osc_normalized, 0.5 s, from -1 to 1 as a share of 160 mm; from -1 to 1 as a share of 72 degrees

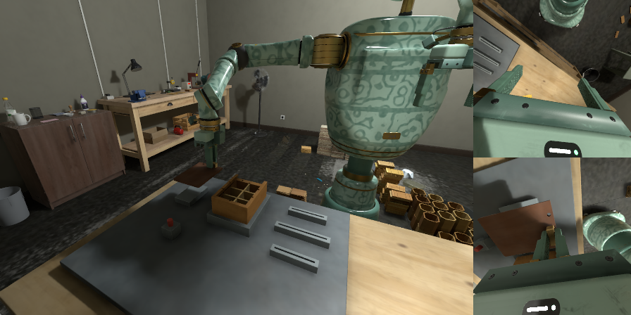R 251 -631 968, 1 -1 -100, -91 42 -1, 13. L 346 -40 1187, 0 0 -100, 0 100 0, 110. Base. Camera 887 -514 1274, -91 -5 -41, -5 100 -1

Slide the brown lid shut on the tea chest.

[-0.205, 0.640, 0.071, -0.001, 0.002, 0.000, 1.00, 0.000, 0.000, 0.000, 0.000, 0.000, 0.000, -1.00, 0.000, 0.000, 0.000]
